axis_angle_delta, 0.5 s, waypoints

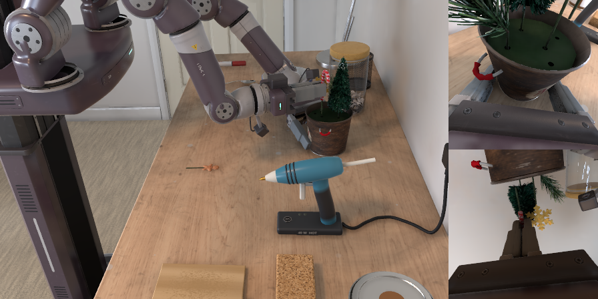R 629 -110 171, 94 35 -1, -35 94 0, 6. L 647 -66 21, 45 -77 -45, -86 -50 0, 89. Camera 559 -1079 614, -13 84 -52, 99 11 -8

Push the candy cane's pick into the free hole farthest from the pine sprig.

right position: 0.2 -0.1 -1.7; rotation: 0.01 1.00 -0.02 0.1; gripper: 0.0
left position: 0.0 0.0 0.0; rotation: -0.14 0.92 -0.38 0.1; gripper: 8.5
